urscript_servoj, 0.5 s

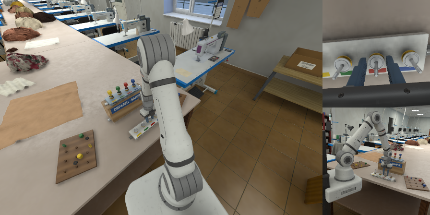R joints 7 33 121 0 27 -25, 503 -58 47, 0 0 -100, 30 -95 0, 35. Torso joints 488. Base. Camera -5 113 730, 61 -32 -73, -46 -89 0
servoj([0.1285, 0.5707, 2.1067, -0.0052, 0.4676, -0.4283])
rq_move(174)
set_torso([0.488])
set_base([0.000, 0.000, 0.0000])

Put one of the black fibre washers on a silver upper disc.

servoj([0.1329, 0.4936, 2.0936, -0.0121, 0.5597, -0.4008])
